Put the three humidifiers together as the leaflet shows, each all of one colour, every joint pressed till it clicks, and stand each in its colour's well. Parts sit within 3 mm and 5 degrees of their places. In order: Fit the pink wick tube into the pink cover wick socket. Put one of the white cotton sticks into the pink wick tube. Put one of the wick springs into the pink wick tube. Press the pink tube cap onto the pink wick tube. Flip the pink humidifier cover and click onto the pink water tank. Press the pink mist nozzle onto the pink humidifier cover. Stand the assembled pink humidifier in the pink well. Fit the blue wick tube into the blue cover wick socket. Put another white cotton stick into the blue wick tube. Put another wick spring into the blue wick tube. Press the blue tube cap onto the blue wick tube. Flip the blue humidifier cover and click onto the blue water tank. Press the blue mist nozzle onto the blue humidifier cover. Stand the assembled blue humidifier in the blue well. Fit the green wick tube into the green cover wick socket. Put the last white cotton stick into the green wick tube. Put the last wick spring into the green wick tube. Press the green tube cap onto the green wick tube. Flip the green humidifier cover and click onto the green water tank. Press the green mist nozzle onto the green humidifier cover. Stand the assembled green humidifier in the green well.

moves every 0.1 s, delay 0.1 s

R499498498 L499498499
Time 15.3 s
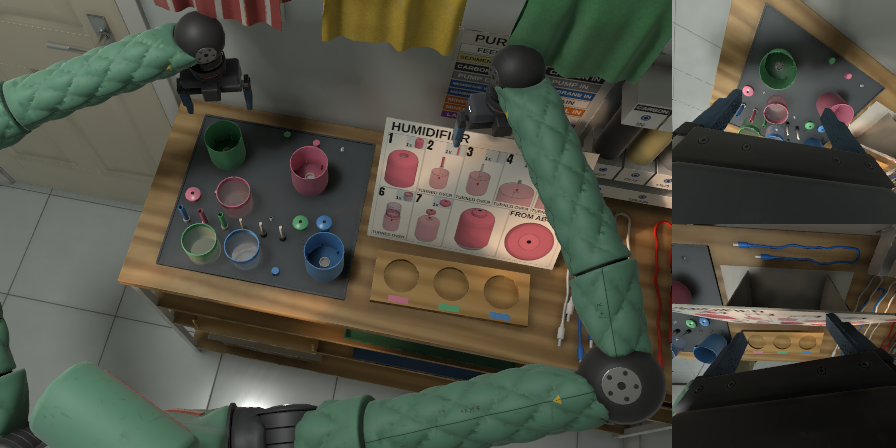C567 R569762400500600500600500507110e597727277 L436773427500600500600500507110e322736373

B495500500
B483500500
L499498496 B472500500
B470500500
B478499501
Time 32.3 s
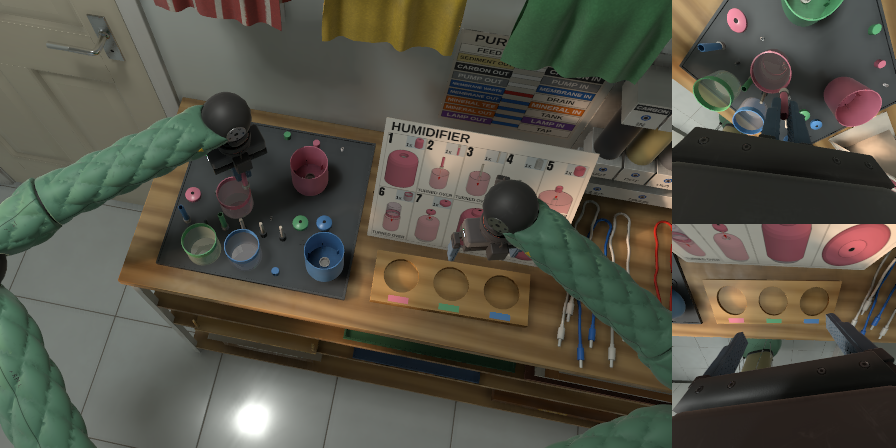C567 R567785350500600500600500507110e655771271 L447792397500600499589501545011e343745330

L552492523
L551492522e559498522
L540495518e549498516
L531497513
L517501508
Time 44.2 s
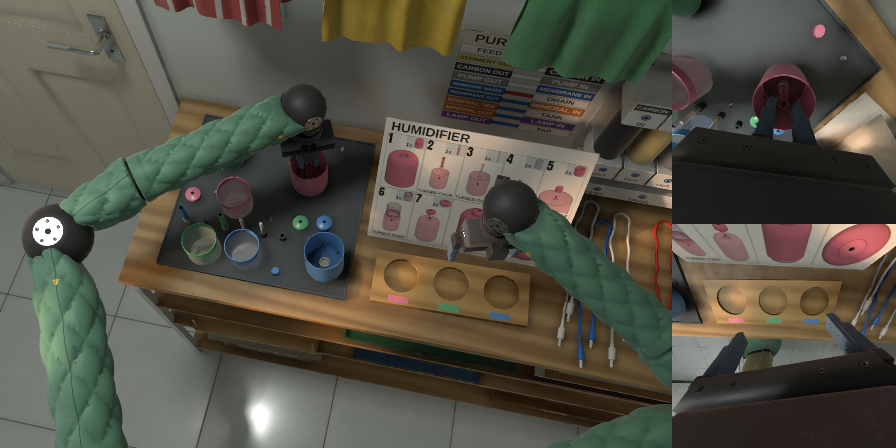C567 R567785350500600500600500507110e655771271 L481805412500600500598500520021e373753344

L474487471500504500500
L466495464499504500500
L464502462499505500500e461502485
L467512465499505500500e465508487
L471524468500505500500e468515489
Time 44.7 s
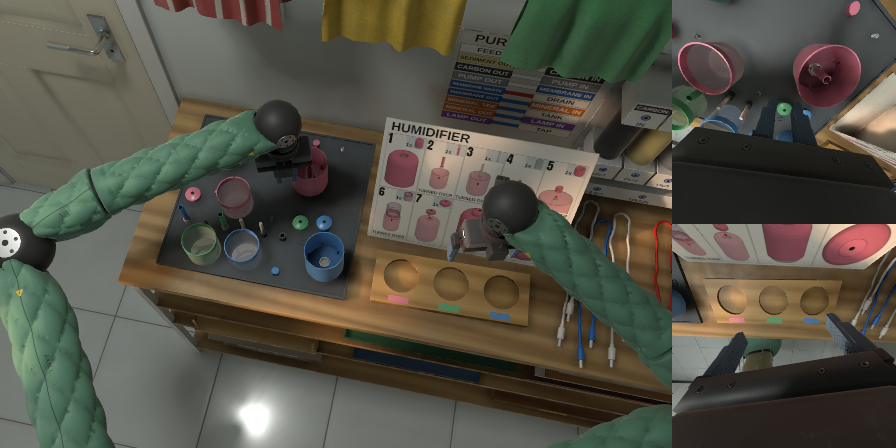C567 R566784350500600500600500507110e655771271 L468801398500600501599500514021e356751338

L480536477499504500500e478522495
L488542487499503500500
L496536495
L499524498
L499510499
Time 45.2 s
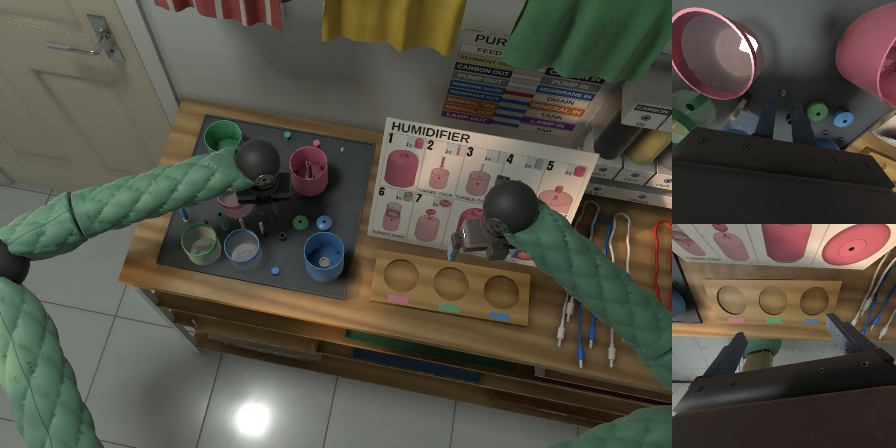C567 R567785350500600500600500507110e656771271 L459818388500600500600500507021e344759334

L499504498
hold
hold
L499499500
hold
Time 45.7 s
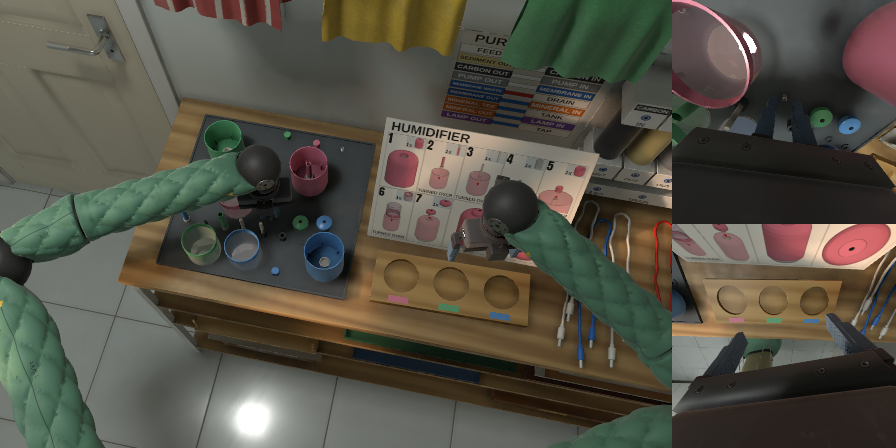C567 R567784350500600500600500507110e655771271 L459822388500600500600500507021e344761335

hold
hold
L499506498
L500514498
L500514499
L499508499
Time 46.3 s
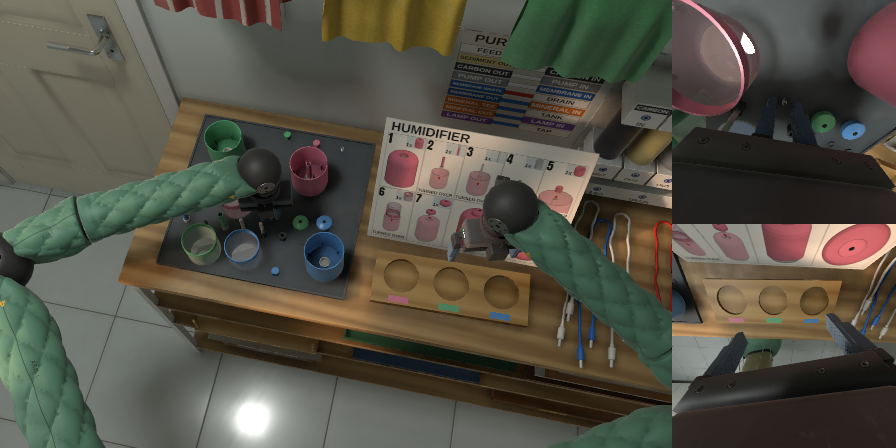C567 R567784350500600500600500507110e655771271 L459826388500600500600500507021e344763335

L499503499
L499501499
hold
hold
L499499499500500500479
hold
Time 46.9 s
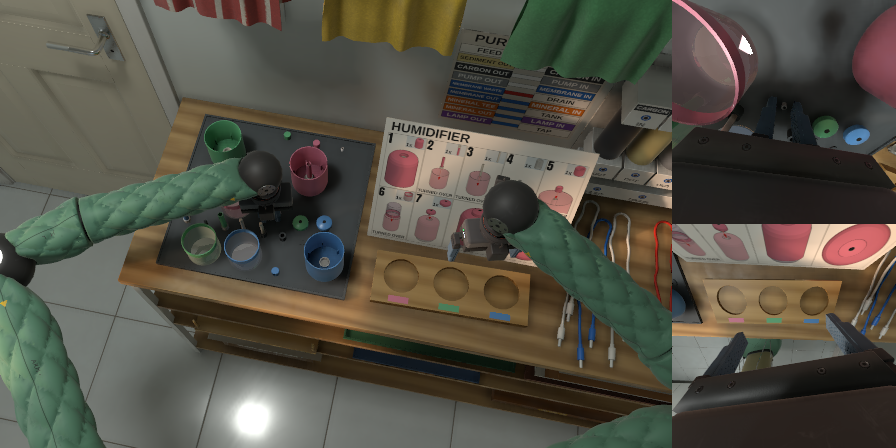C567 R567784350500600500600500507110e656771271 L459828388500600500600500507021e344764335

hold
hold
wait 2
L500494499
L500487499
L500474500e506488501
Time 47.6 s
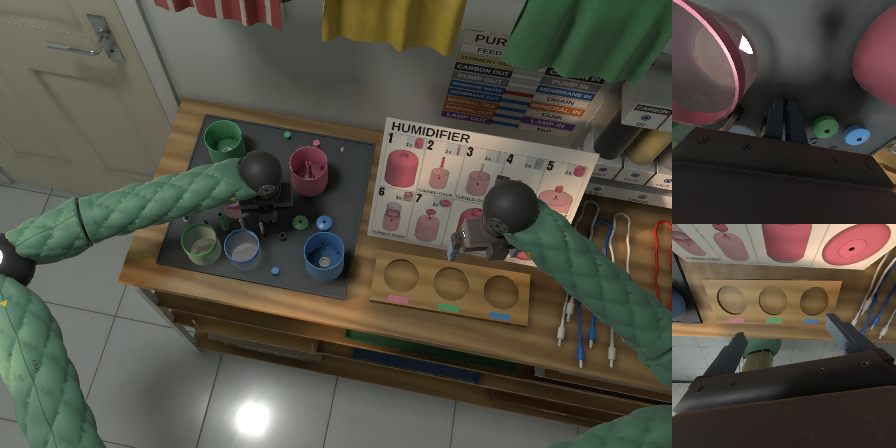C567 R567784350500600500600500507110e655771271 L459827388500600500600500507006e344764335

L501458501e508480500
L507449507e515478503
L515450516
L524459525
L530470533
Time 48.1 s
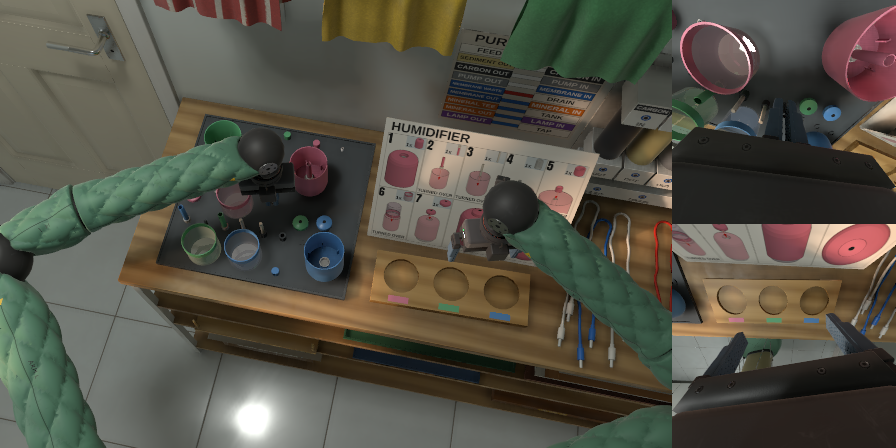C567 R567784349500600500600500507110e656771271 L462808392500600500600500507006e349754336

L534480538
L535487538
L528495530
L516502518
L506506507
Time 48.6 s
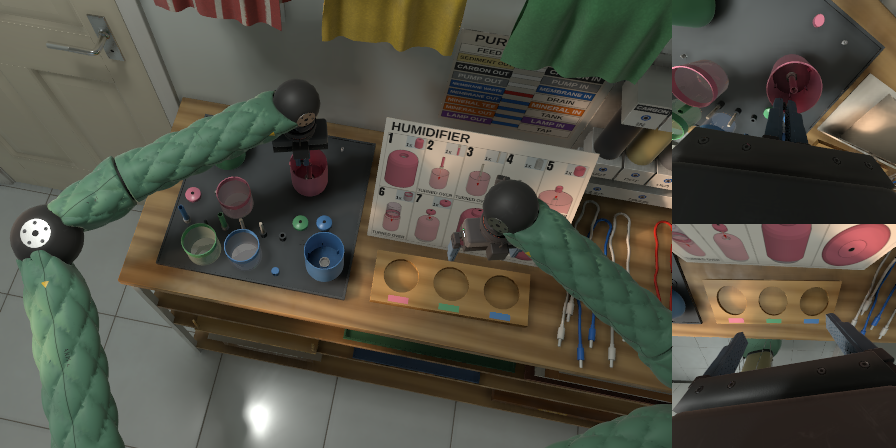C567 R567785350500600500600500507110e655771271 L479798410500600499600500507006e371751343

L501505501
hold
hold
L500499499
hold
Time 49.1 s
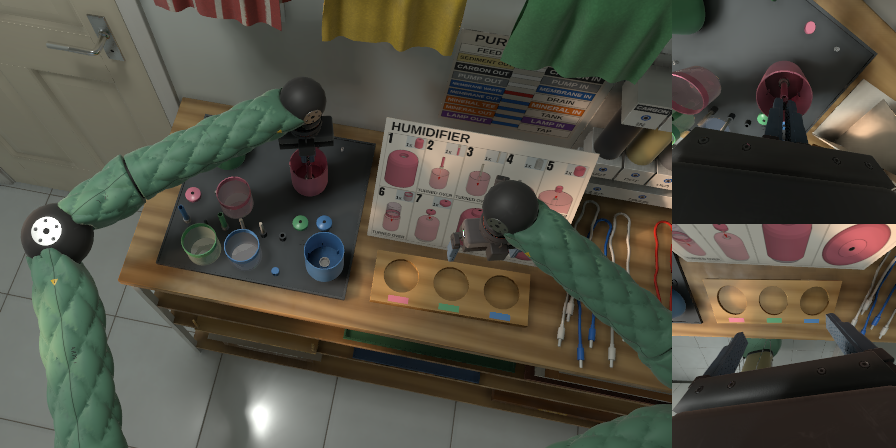C567 R567784350500600500600500507110e655771271 L481801412500600500600500507006e373752344

hold
L499504499e506503502
L499509499
L499509499
L499507499
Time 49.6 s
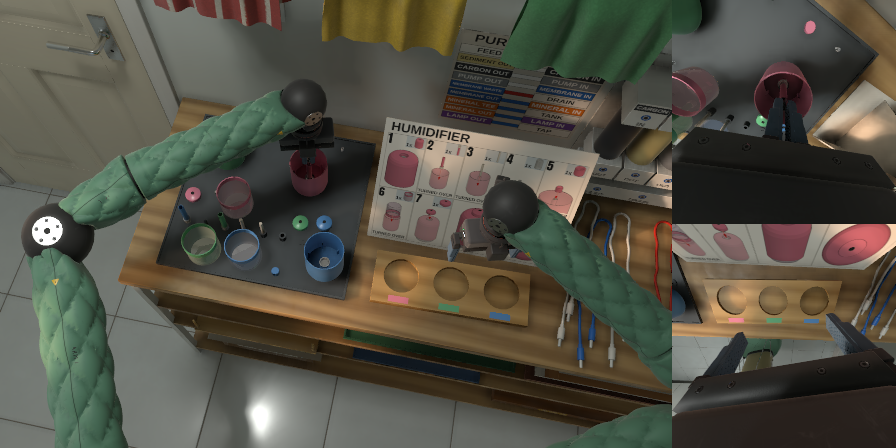C567 R567784350500600500600500507110e655771271 L481802412500600500600500507006e373752344

L499505499
L499504498
hold
hold
L499498499
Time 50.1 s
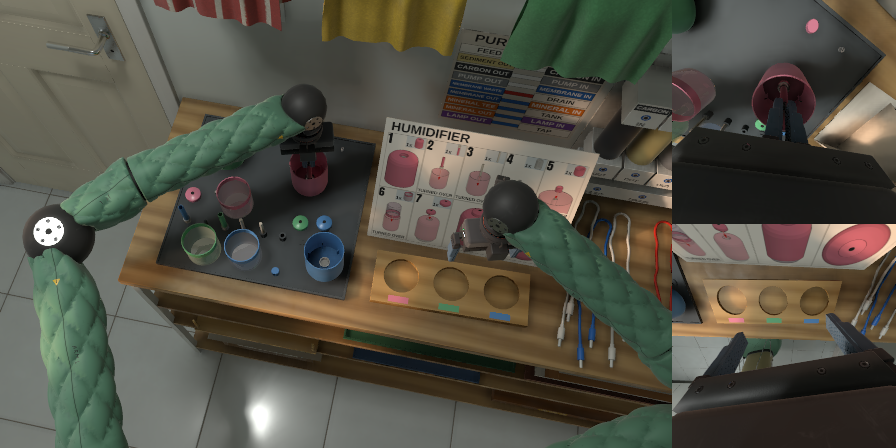C567 R567784350500600500600500507110e655771271 L481806412500600500600500507006e373754345

hold
L499498499500500500528
hold
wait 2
L499499499
hold
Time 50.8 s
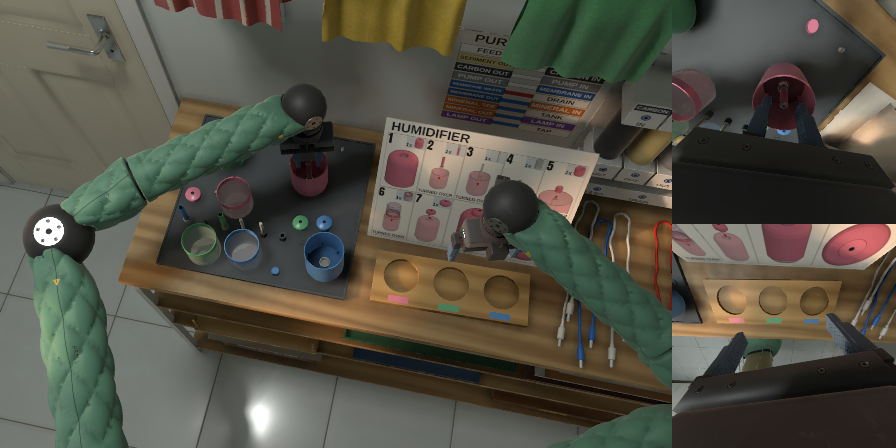C567 R567784350500600500600500507110e655771271 L481806412500600500600500507034e373754345

L499497500
L500488506500502500500
L502480515501503500500
L504482531501504500500
L505493544500505500500
L506510549500506500500
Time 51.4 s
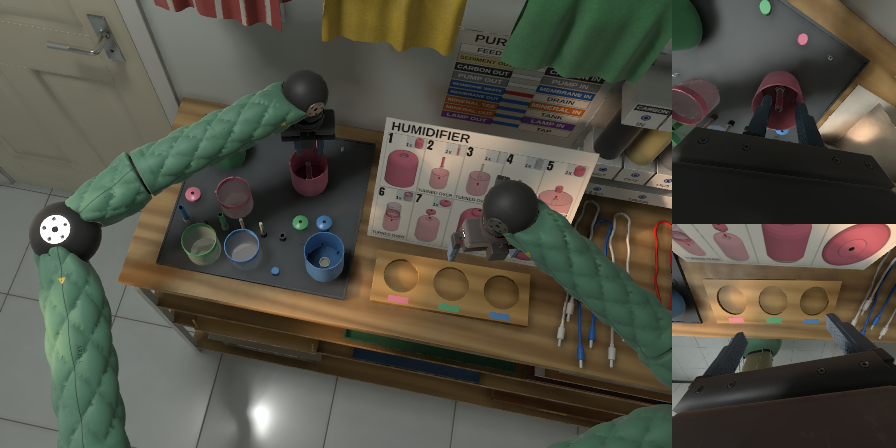C567 R567784350500600500600500507110e655771271 L482800419500600500600500504034e378752346

L505524544501505500500
L503537528501505500500
L501544513501504500500
L499537504
L499521500501501500500
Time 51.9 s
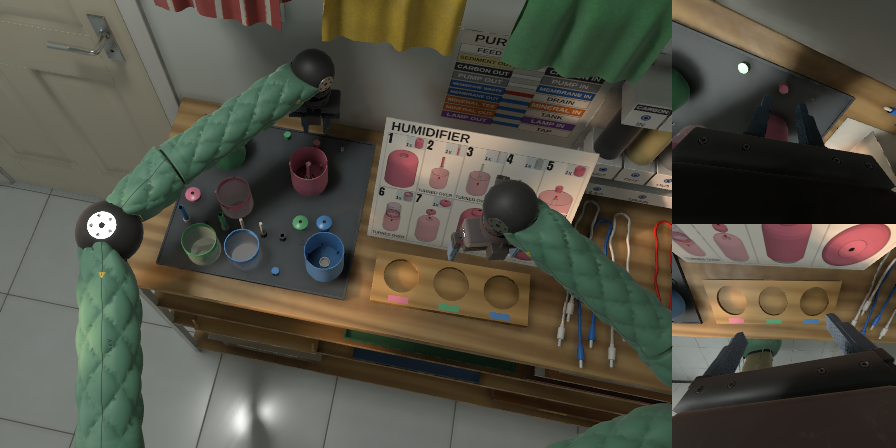C567 R567785350500600500600500507110e655771272 L485814437500600499600500494034e392762350

L499510499
L499504498
hold
hold
L499508499
